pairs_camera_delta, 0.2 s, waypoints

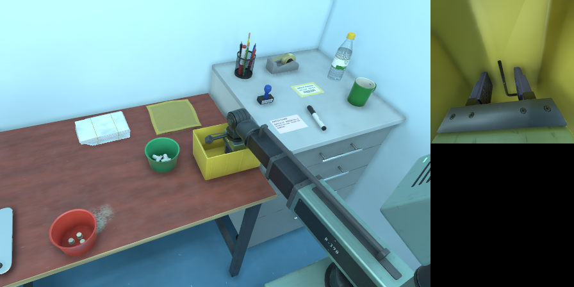R 66 45 1200, -8 71 70, -37 -67 64, 44. Base. Camera 1638, 8 -71 -70

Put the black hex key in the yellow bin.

position x=+1 y=-10 z=-10 | base forward=+0 left=+0 turn_left=+0.0
